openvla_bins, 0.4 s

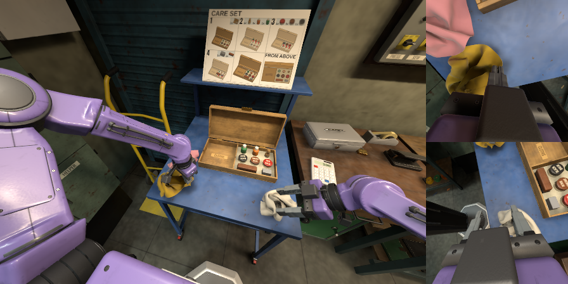R 222 192 461, -67 35 66, 33 -65 68, 60. L -108 164 619, 2 71 71, 74 47 -49, 2. Base. Camera 1411, 0 -72 -69

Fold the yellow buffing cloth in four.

128 128 128 128 128 128 163 131 103 105 137 174 147 0 128 128 128
